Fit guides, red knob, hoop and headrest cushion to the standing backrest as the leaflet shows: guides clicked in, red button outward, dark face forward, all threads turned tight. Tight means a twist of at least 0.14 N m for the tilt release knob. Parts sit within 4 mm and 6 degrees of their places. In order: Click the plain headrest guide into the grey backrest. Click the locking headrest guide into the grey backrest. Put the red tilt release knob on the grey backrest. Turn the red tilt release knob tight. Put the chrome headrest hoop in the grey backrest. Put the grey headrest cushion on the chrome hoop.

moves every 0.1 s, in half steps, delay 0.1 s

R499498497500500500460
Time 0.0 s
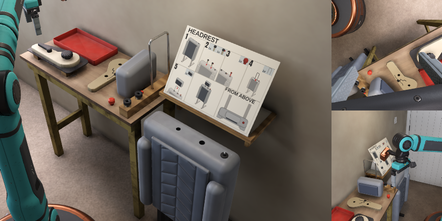C541 R376682581500600500447500585110

R507504494500502500460
R521514491500508500460
R546532486500512500471
R573552479500516500500
R594566475500516500500
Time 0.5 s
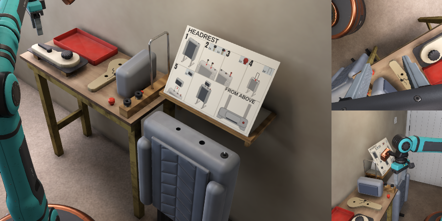C541 R379685580500600500450500587056

R604574470501516498500
R606576471501516498500
R606576471501516498500
R605576473501516498500
R607576474501514498500
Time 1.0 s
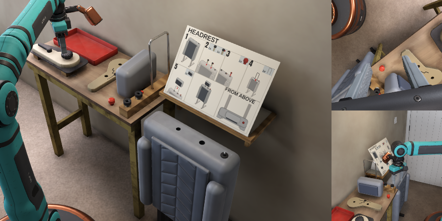C541 R402702575499600500462500592056

R608576472501510498500
R608576472501508498500
R608576472501508498500
R608576472501510498500
R608578472501510498500
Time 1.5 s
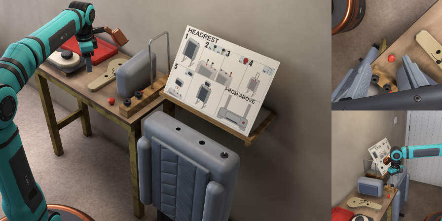C541 R428721568499600500470500596056

R605578473501510498500
R605580473499508497500
R605580473499510497500
R598576476501510498500
R586572478501510498500
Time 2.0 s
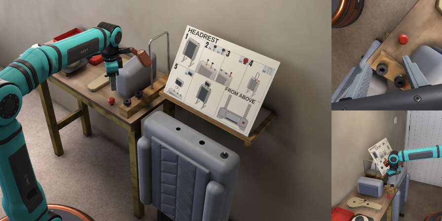C541 R452740563499600500478500598056

R565556483501508498500
R544542487499508497500
R522524494
hold
hold
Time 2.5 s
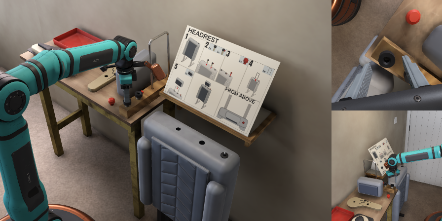C541 R464751560499600500484500599056

R501498498
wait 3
R499496497
R498494495
hold
hold
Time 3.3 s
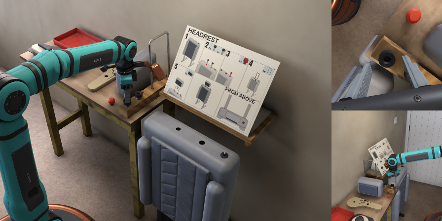C541 R464750560500600500484500599056

hold
R500500500
R500508500
R502520501503500499500
R502530501
R502532501
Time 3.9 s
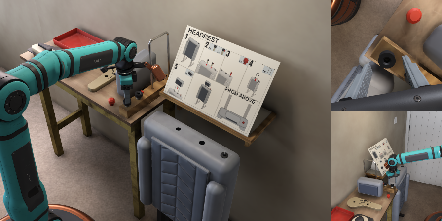C541 R464752560500600500484500599056

R500526500
R499518497
R499508497
hold
hold
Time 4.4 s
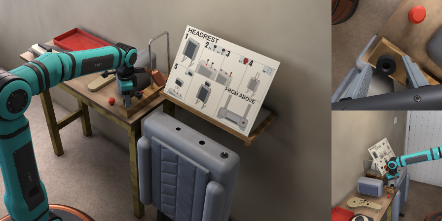C541 R464758560500600501484499599056

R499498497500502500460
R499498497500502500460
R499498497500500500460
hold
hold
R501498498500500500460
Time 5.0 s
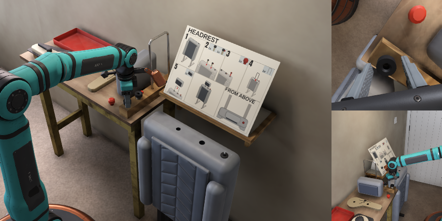C541 R464758560500600500484500599041

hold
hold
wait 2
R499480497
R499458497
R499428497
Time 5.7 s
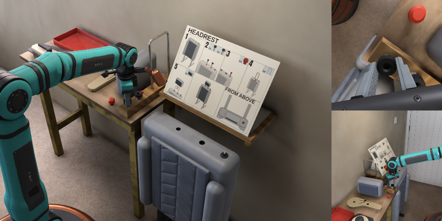C541 R464757560500600500484500599032

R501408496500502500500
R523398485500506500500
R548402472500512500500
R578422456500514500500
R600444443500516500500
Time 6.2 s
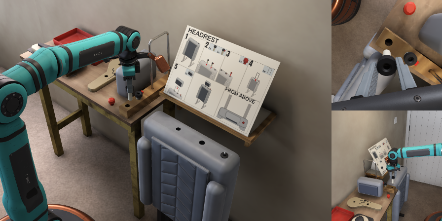C541 R469737557500600501489499599033

R614470435500516500500
R619490433500516500500
R619508433499514497500
R616522434499514497500
R614538435499514497500
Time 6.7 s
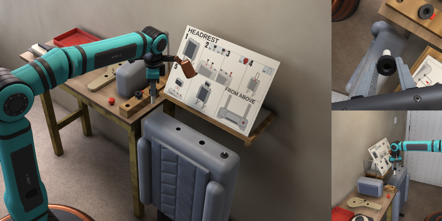C541 R495733543500600501501499600032

R609550438498514499500
R592562446499512497500
R572566460499510497500
R543558474501508498500
R522544487
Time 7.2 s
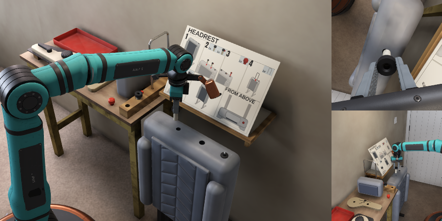C541 R516745531500600501510499599032

R507522494
R501508498
hold
hold
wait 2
R498498499
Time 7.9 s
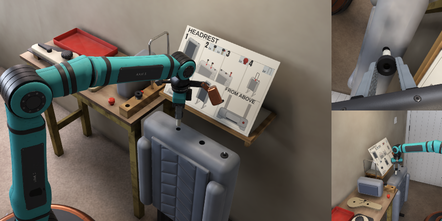C541 R518750531500600501512499599032

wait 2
R498512499498500499500
R498524499
R498532499498500499500
R499532497
R499538497
R499546497
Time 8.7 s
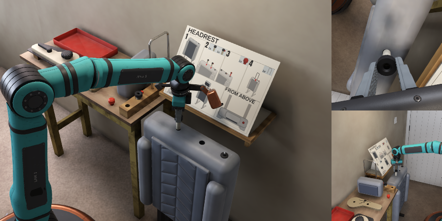C541 R518755531501600500512500599032

R498554499
R500552500
R498544499
R498534499
R498526499
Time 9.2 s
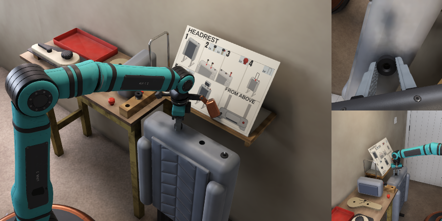C541 R518766530500600500512500599032

R498522499
R498516499
R498506499
R498498499
R498492499
